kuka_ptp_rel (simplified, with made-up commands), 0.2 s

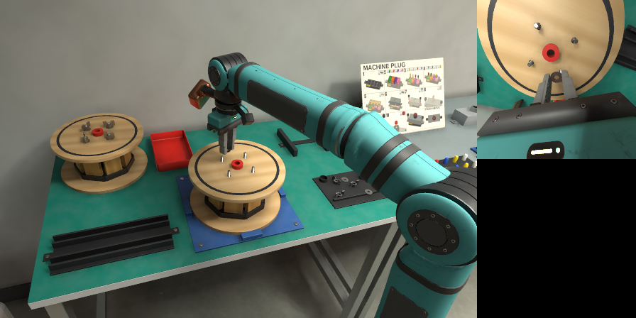R joints 0 0 92 0 88 -11, 654 3 189, 0 -1 -100, -21 98 0, 21. Camera 38 474 728, 61 -51 -60, -61 -79 5

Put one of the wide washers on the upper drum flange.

PTP_REL {A1 -0.24, A2 0.09, A3 0.83, A4 0.00, A5 -0.94, A6 0.24}
GRIP(0.0)
